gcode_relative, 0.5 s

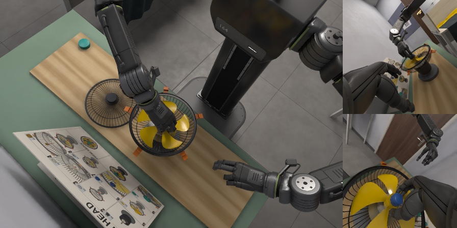R 470 -9 173, 0 -3 -100, -9 100 -3, 36, tips 12 15 104, 20 63 105, 6 63 105, -8 34 55, -18 32 50. L 468 236 212, 14 -36 -92, -32 86 -39, 70, tips 13 2 105, 20 -80 105, 5 -80 106, -8 -34 55, -18 -33 50. Base. Camera 721 147 947, -34 -18 -92, -66 74 10

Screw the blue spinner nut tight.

T1 G91 G1 X-0.8 Y-0.1 Z0.8 A0.3 B0.2 C27.8 S28.1
T1 M100 (thumb) 1.3 8.7 -1.0
T1 M100 (index) 0.0 -4.2 -0.5
T1 M100 (middle) 0.0 -3.8 -0.4
T2 G91 G1 X0.0 Y0.7 Z-0.2 A0.0 B0.0 C0.0 S69.5
